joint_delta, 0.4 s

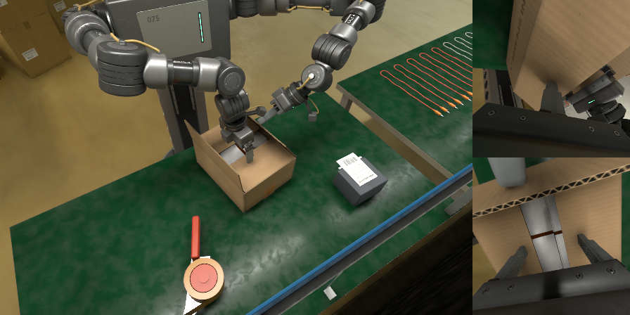R joints 103 -9 -108 89 -64 14 84, 458 83 143, -2 10 -100, 96 28 0, 100. L joints 102 55 -110 120 -40 28 12, 424 176 204, -17 -69 -70, 51 -67 53, 0. Torso joints 716. Base. Camera 1019 -125 875, -57 20 -79, 35 94 -2

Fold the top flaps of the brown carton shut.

R498500499499502498499499 L426439496453538452475501 B500500500
